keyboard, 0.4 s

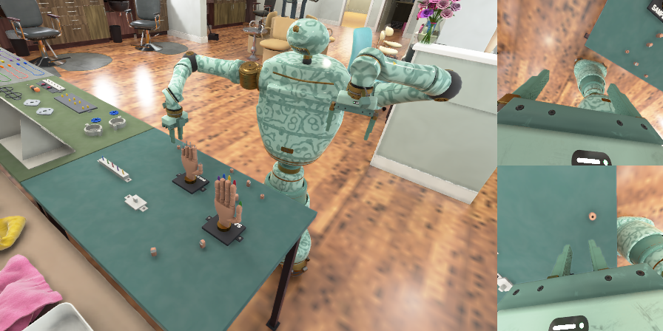R -281 662 1106, 0 100 0, 60 1 80, 32. L 348 406 792, 1 100 0, -93 1 37, 110. Base. Camera 749, 4 58 81, 100 -7 0

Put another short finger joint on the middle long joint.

R> a6 f23 w43
